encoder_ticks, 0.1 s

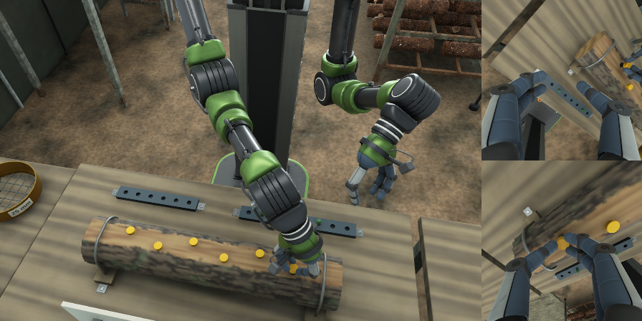R joints -33 45 53 20 -63 148, 650 191 163, 0 0 -100, -48 -88 0, 10, tips 0 -15 146, 12 12 147, -12 13 147. L joints 29 -1 132 47 -97 116, 478 328 234, 34 4 -94, 61 -77 19, 46, tips 0 32 145, 12 -31 147, -12 -31 147. Torso joints 670. Base. Camera 993 159 945, -61 -15 -78, -21 98 -2
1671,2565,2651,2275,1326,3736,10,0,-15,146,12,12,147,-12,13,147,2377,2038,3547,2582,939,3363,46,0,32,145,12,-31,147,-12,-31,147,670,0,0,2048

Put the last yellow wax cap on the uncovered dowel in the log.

1671,2564,2634,2278,1343,3728,0,0,-11,144,12,8,146,-12,10,146,2377,2038,3547,2582,939,3363,46,0,32,145,12,-31,147,-12,-31,147,670,0,0,2048
